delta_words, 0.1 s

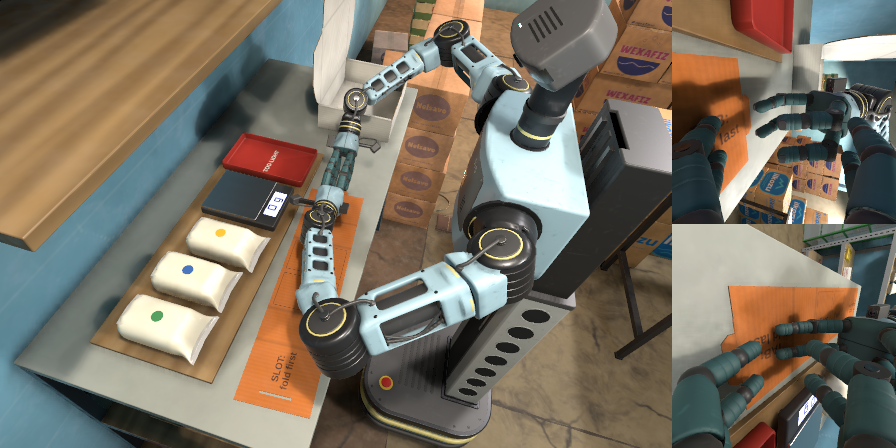R 50 762 794, -17 62 -76, -13 -78 -61, 40, tips 19 -28 131, 19 28 131, -19 28 131, -19 -28 131. L 43 741 762, 20 30 93, 7 -95 30, 112, tips 19 66 131, 19 -66 131, -19 -66 131, -19 66 131. Base. Camera 1636, 4 76 65, 100 -6 0

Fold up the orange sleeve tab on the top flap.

R right 2 up 4 away 13 tipaway 3 tipright 1 close 1t500500500i500501500m500501500r500500501 L down 4 tipaway 0i500489495m500489495 B500500500
